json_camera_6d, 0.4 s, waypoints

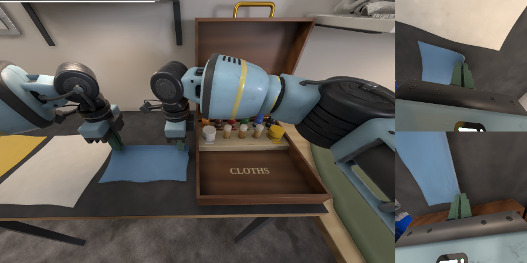R -54 46 425, 1 73 68, -1 -68 73, 3. L -256 47 425, 1 73 68, -2 -68 73, 3. Base. Head 0 43. Camera 364, 0 -73 -68
{"right": {"position": [-0.054, 0.046, 0.425], "rotation": [-1.000, 0.012, -0.002, -0.009, -0.685, 0.729], "gripper": 0.003}, "left": {"position": [-0.256, 0.047, 0.425], "rotation": [-1.000, 0.018, -0.011, -0.020, -0.682, 0.731], "gripper": 0.003}, "base": [0.000, 0.000, 0.000], "head": [-0.001, 0.752]}

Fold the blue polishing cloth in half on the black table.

{"right": {"position": [-0.053, 0.051, 0.440], "rotation": [-1.000, 0.012, -0.001, -0.009, -0.686, 0.728], "gripper": 0.005}, "left": {"position": [-0.256, 0.053, 0.440], "rotation": [-1.000, 0.017, -0.012, -0.021, -0.683, 0.730], "gripper": 0.005}, "base": [0.000, 0.000, 0.000], "head": [-0.001, 0.751]}
